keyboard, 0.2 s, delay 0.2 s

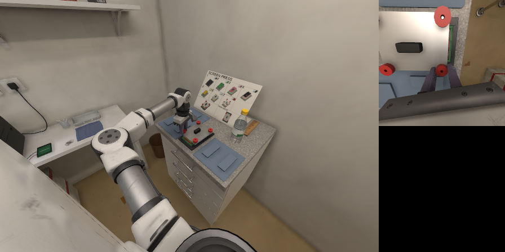R -34 496 554, 0 100 0, -56 0 -83, 27. Base. Camera 556, 0 64 77, 100 0 0

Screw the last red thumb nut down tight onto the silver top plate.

> x11
